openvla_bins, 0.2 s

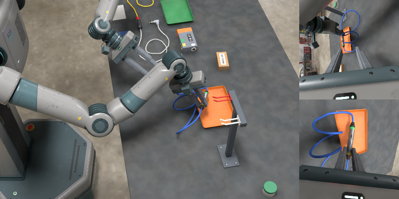R 205 16 1702, 46 57 68, 88 -19 -43, 18. L 7 -118 1708, 77 59 23, -62 60 51, 47. Camera 1429, -4 -62 -78

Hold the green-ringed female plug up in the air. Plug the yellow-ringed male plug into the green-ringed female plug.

142 134 135 129 126 137 0 128 128 128 128 128 128 94
